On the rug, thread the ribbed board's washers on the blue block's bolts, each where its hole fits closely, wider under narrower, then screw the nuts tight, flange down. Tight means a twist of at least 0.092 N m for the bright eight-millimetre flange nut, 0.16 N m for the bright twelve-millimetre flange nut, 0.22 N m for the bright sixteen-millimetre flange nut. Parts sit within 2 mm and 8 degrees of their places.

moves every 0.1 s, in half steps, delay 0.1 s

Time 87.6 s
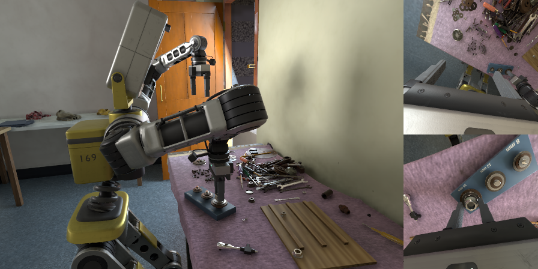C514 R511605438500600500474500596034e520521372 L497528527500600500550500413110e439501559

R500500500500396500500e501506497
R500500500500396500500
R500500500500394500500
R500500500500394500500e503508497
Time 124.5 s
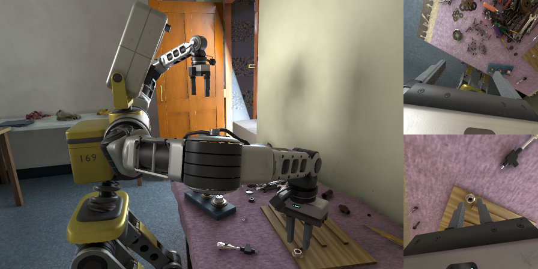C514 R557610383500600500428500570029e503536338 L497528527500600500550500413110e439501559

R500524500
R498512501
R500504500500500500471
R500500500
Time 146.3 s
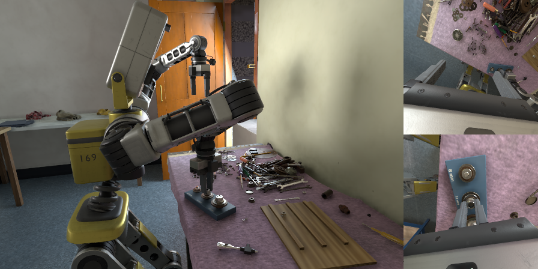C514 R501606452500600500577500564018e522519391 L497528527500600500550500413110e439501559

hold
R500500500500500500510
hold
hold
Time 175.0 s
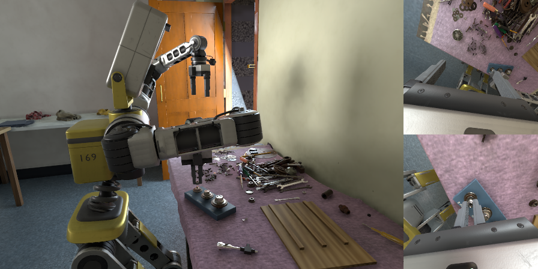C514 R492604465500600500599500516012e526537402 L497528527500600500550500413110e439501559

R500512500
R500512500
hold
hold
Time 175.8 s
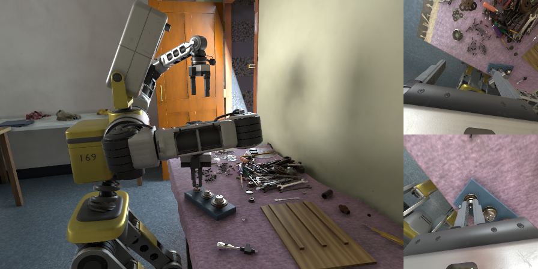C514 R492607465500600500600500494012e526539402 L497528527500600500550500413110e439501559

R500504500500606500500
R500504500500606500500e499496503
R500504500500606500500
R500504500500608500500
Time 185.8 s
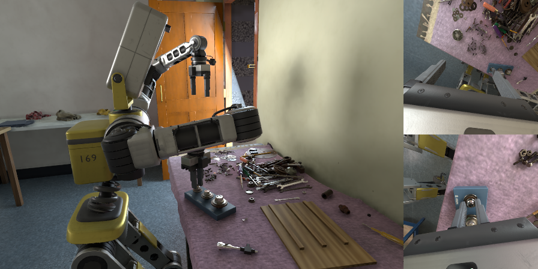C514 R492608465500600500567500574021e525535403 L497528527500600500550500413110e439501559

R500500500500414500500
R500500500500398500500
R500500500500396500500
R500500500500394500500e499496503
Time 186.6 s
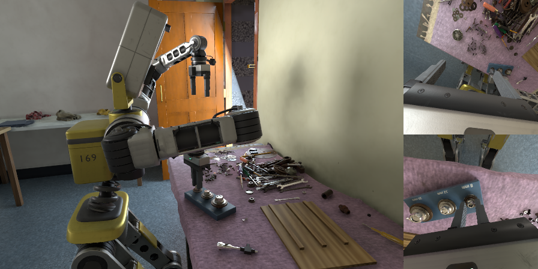C514 R492608465500600500435500576021e525536403 L497528527500600500550500413110e439501559

R500500500500394500500
R500500500500394500500
R500500500500396500500
R500500500501396502500
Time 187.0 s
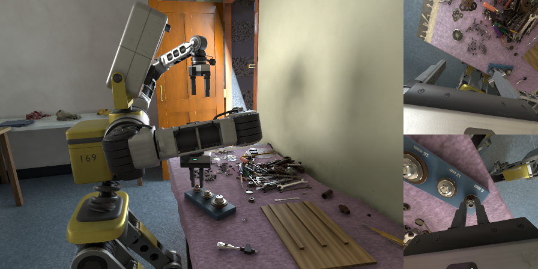C514 R492608465500600500400500506021e525537403 L497528527500600500550500413110e439501559

R500500500501394502500e499496498
R500500500500394500500
R500500500500394500500
R500500500500394500500
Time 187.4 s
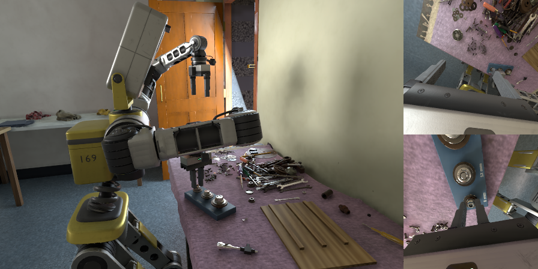C514 R492608465500600500426500432021e525537403 L497528527500600500550500413110e439501559

R500500500500394500500
R498500501500394500500
R500500500500394500500
R500500500500394500500
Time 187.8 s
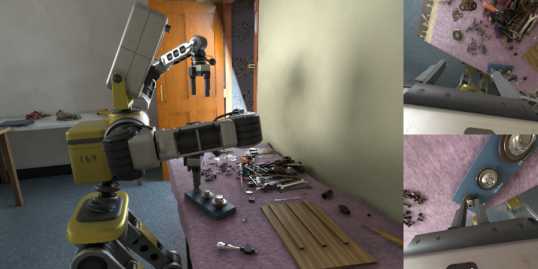C514 R492608465500600500498500400021e526539403 L497528527500600500550500413110e439501559

R500500500500394500500e500494500
R500500500500394500500
R500500500500396500500
R500502500500396500500
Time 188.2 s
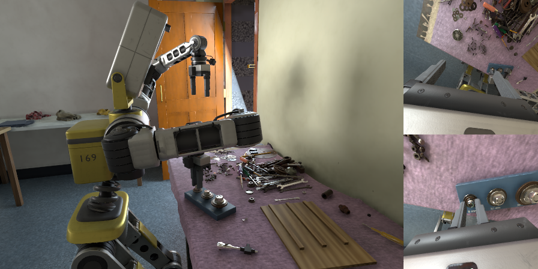C514 R492608465500600500571500429021e526538403 L497528527500600500550500413110e439501559

R500500500500402500500
R500500500500438500500
R500500500500478500500
hold
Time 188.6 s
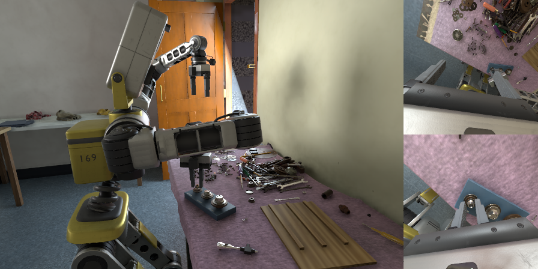C514 R492608465500600500598500479021e526539402 L497528527500600500550500413110e439501559

R500500500500500500479
hold
R500500500
hold
R500500500500508500500
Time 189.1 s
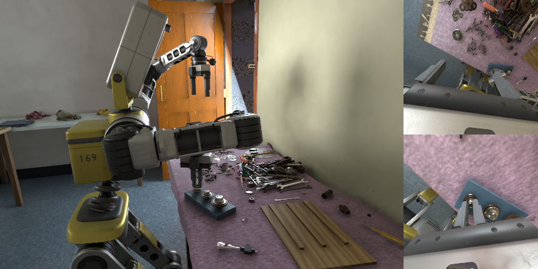C514 R492608465500600500598500479012e526539402 L497528527500600500550500413110e439501559

R500500500500546500500
R500500500500584500500
R500500500500602500500
R500500500500606500500e499494503
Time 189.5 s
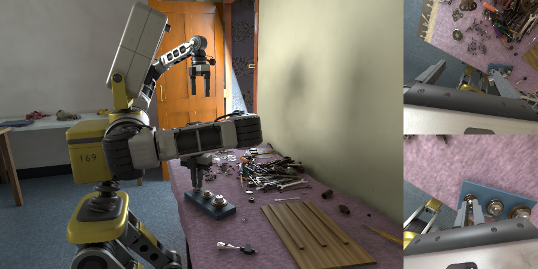C514 R492608465500600500586500448012e526539402 L497528527500600500550500413110e439501559

R500500500500606500500
R500500500500604500500
R500500500500604500500
R500500500500606500500
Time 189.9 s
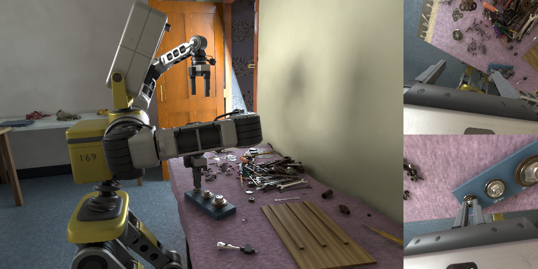C514 R492608465500600500522500403012e526539403 L497528527500600500550500413110e439501559

R500500500500606500500e500496500
R500500500500606500500
R500500500500606500500
R500500500500606500500
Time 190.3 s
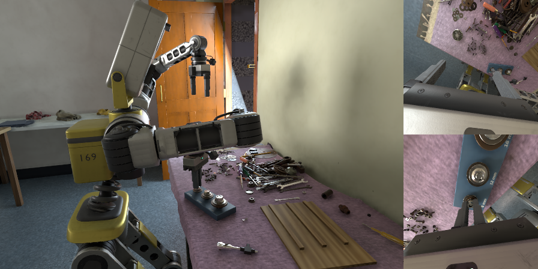C514 R492608465500600500445500416012e526538403 L497528527500600500550500413110e439500559

R500500500500606500500e498490501
R500500500500604500500
R500500500500604500500
R500500500500606500500
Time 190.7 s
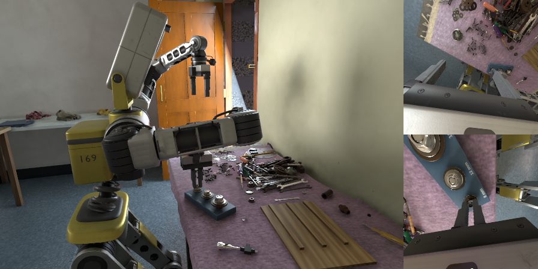C514 R492608465500600500402500481012e525537403 L497528527500600500550500413110e439501559

R500500500500606500500
R500500500500606500500
R500500500500606500500
R500500500500606500500
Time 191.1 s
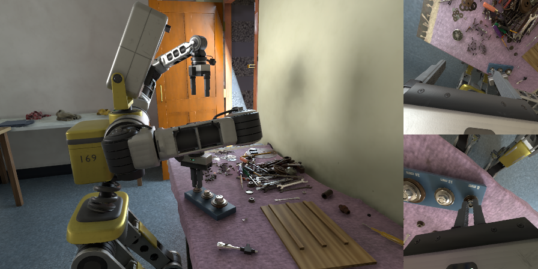C514 R492608465500600500418500558012e525537403 L497528527500600500550500413110e439501559

R500500500500606500500
R500500500500604500500
R500500500500604500500
R500500500500606500500e499492503
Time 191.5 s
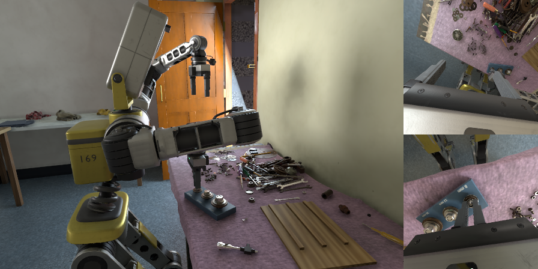C514 R492608465500600500485500599012e525537403 L497528527500600500550500413110e439501559

R500500500500606500500
R500500500500598500500
R500500500500562500500
hold
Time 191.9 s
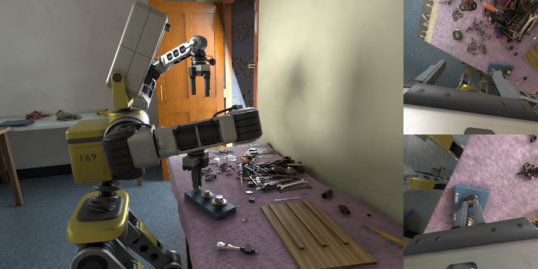C514 R492608465500600500559500581012e525536403 L497528527500600500550500413110e439501559

hold
hold
R500500500500500500510
R500500500500500500509
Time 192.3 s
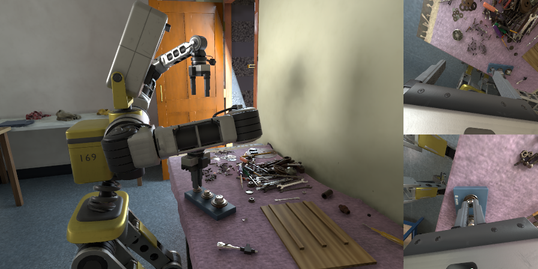C514 R492608465500600500566500575012e525536403 L497528527500600500550500413110e439501559

hold
hold
R500500500500476500500
R500500500500434500500
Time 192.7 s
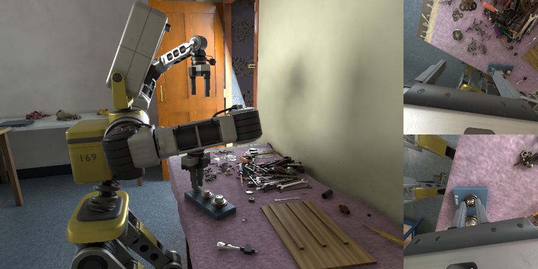C514 R492608465500600500565500576021e525536403 L497528527500600500550500413110e439501559

R500500500500404500500
R500500500500396500500
R500500500500394500500
R500500500500394500500
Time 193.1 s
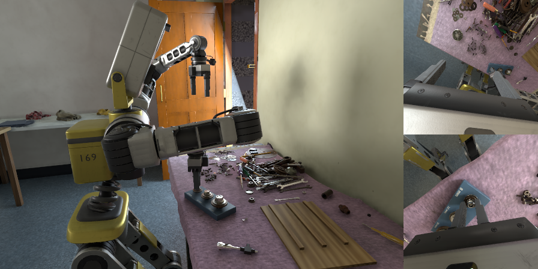C514 R492608465500600500509500600021e525537403 L497528527500600500550500413110e439501559

R500500500500394500500e500498500
R500500500500394500500
R500500500500394500500
R500500500500394500500
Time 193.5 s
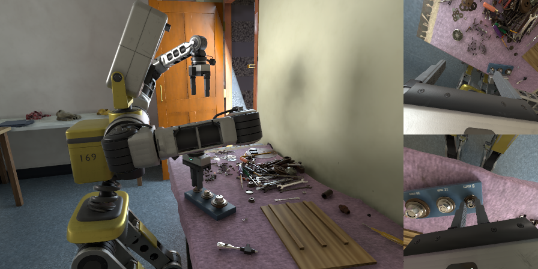C514 R492608465500600500427500569021e525537403 L497528527500600500550500413110e439501559

R500500500500394500500
R500500500500394500500
R500498500500396500500
R500498500500396500500
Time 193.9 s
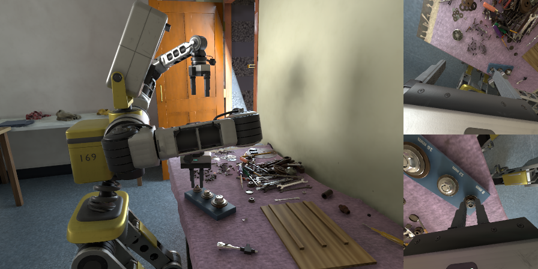C514 R492608465500600500400500495021e526538403 L497528527500600500550500413110e439501559

R500500500500394500500
R500500500500394500500e500496500
R500500500500394500500
R500500500500394500500
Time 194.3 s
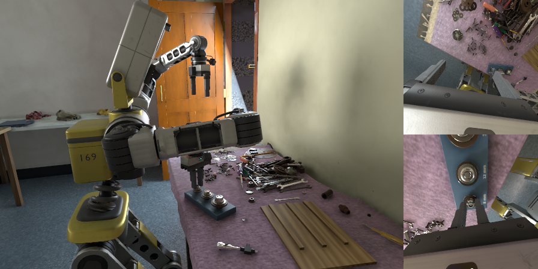C514 R492608465500600500434500425021e526538403 L497528527500600500550500413110e439500559

R500500500500394500500
R500500500500394500500
R500500500498394501500
R500500500498394501500
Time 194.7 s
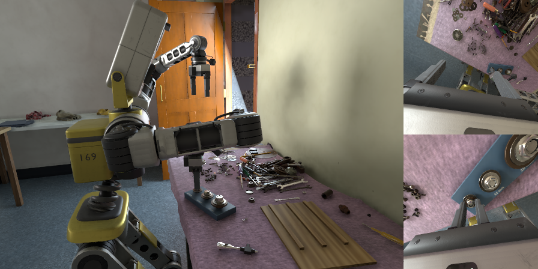C514 R492608465500600500509500400021e526538403 L497528527500600500550500413110e439500559

R500500500500394500500
R500500500500394500500
R500500500500396500500
R500500500500396500500
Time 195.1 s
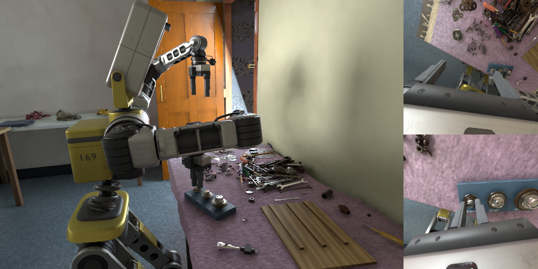C514 R492608465500600500578500438021e526539403 L497528527500600500550500413110e439500559

R500500500500418500500
R500500500500460500500
hold
hold
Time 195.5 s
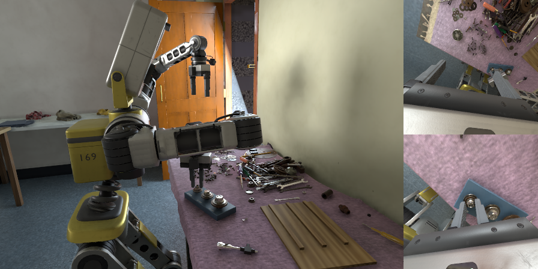C514 R492608465500600500598500480021e526540403 L497528527500600500550500413110e439500559

R500500500500500500479
hold
hold
hold
R500500500500526500500
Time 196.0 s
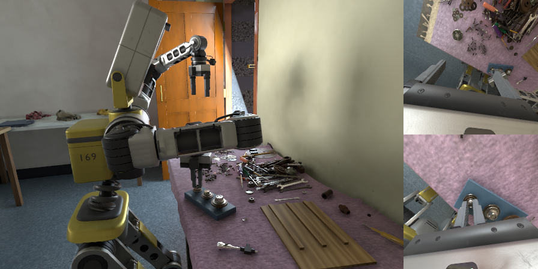C514 R492608465500600500598500480012e526540403 L497528527500600500550500413110e439500559

R500500500500568500500e498492501
R500500500500596500500
R500500500500604500500
R500500500500604500500
